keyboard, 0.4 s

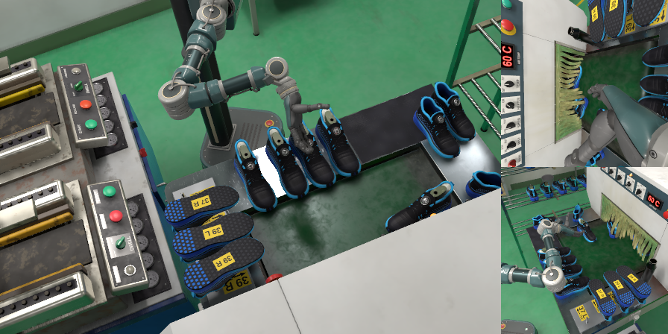R 51 1312 905, 83 3 -56, -42 70 -57, 96, tips 15 -25 116, 21 119 116, 4 119 117, -13 119 114, -28 116 93. Base. Camera 1711, -10 85 51, 99 11 0

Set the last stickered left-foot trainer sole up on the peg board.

> d8 r5 w1 k1 q1 j1
